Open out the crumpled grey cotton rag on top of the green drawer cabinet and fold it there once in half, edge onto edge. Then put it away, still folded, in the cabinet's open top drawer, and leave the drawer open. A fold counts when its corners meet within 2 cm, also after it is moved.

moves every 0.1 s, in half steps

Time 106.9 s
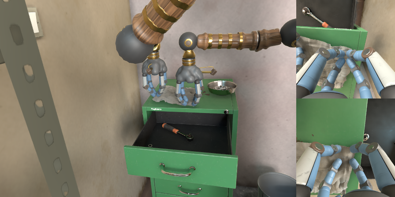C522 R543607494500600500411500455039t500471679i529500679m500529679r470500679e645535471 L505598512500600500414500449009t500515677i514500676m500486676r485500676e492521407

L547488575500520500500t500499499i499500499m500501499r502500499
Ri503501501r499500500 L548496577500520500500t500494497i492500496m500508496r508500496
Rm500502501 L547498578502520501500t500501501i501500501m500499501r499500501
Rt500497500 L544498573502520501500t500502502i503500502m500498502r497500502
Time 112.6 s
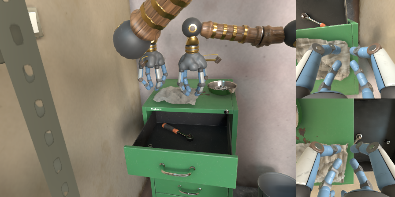C522 R546591488500600500409500458039t500471678i530500678m500530679r471500679e649535472 L500590512500600501408500461041t500529678i531500679m500469678r468500678e490518408

R506486490500502500500 L468496445497496500500t500493496i486500494m500513495r513500495
R506490492 L478496464497496500500t500500501i499500500m500502500r502500500
L491498480t500496499i494500498m500505498r505500498
R504498498 Lt500505502i507500503m500494503r495500503
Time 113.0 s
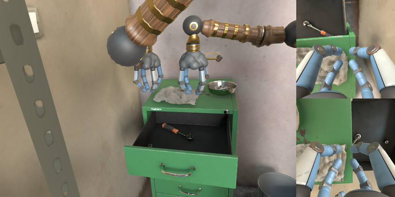C522 R547590487500600500409500458039t500471678i530500678m500530679r471500679e649535472 L496590505500600500409500459033t500527678i525500677m500475677r474500677e487521400

Lt500503501
Li505500502
Lt500500501i502500501m500499501r499500501
R508498491 L516500506t500498499i498500499m500502499r502500499
